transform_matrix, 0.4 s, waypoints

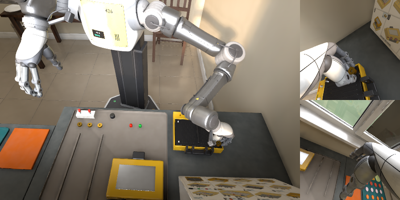R 561 38 443, 0 0 -100, 100 0 0, 104, tips 9 -10 133, 25 112 135, 7 113 135, -11 113 131. L 398 655 67, 0 1 -100, 43 -90 -1, 20, tips 15 -30 135, 26 -66 136, 7 -67 135, -11 -44 71. Base. Camera 856 467 836, -61 -20 -77, -30 95 0
right matrix: 0.000 1.000 -0.001 0.561 1.000 0.000 -0.002 0.038 -0.002 -0.001 -1.000 0.443; gripper: 0.104; thumb: 0.009 -0.010 0.133; index: 0.025 0.112 0.135; middle: 0.007 0.113 0.135; ring: -0.011 0.113 0.131
left matrix: 0.903 0.429 -0.004 0.398 0.429 -0.903 0.009 0.655 0.000 -0.010 -1.000 0.067; gripper: 0.020; thumb: 0.015 -0.030 0.135; index: 0.026 -0.066 0.136; middle: 0.007 -0.067 0.135; ring: -0.011 -0.044 0.071
base: 0.000 0.000 0.000

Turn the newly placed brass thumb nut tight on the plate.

right matrix: 0.000 1.000 -0.002 0.561 1.000 0.000 -0.001 0.038 -0.001 -0.002 -1.000 0.442
left matrix: 0.972 -0.234 0.003 0.399 -0.234 -0.972 0.007 0.656 0.001 -0.007 -1.000 0.066; gripper: 0.003; thumb: 0.016 -0.038 0.133; index: 0.025 -0.064 0.136; middle: 0.007 -0.064 0.134; ring: -0.011 -0.044 0.067
